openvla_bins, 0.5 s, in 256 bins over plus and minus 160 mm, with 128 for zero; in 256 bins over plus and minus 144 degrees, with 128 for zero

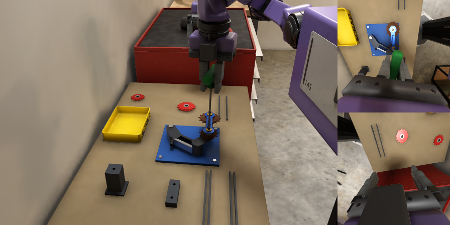R 120 -222 972, 3 86 51, -99 -5 14, 94. L 98 -62 715, 3 86 52, 93 16 -32, 21. Base. Camera 506, -3 -86 -51

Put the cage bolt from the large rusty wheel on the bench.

128 133 124 128 128 128 255 100 133 84 129 159 146 0 128 128 128
